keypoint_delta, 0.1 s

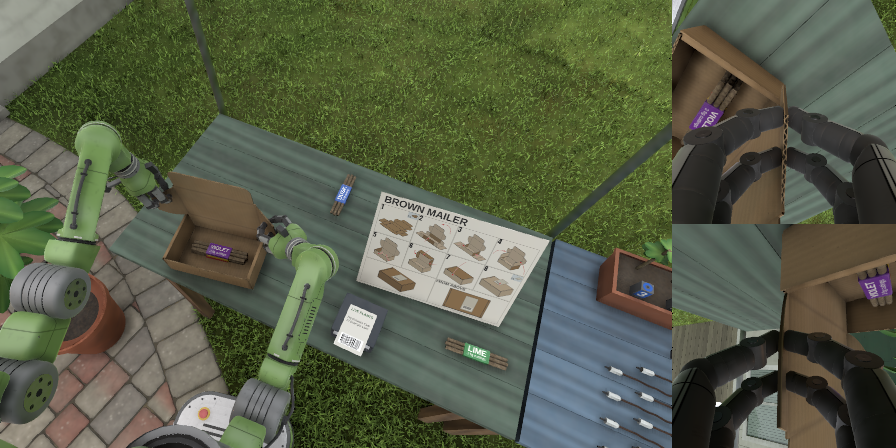R -147 922 489, -53 55 65, -76 5 -65, 0, tips 18 -7 144, 18 5 143, -18 6 144, -18 -6 144. L -439 886 561, 13 99 11, -40 -4 92, 0, tips 18 7 144, 18 -6 143, -18 -6 144, -18 6 144. Base. Camera 1079, 3 88 48, 100 -3 0

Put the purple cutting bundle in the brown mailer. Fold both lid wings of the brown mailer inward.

R472502481540498523527498526t500524485i500466475m500465474r500537473 L506501487494499505501499509t500476484i500533476m500535474r500465474
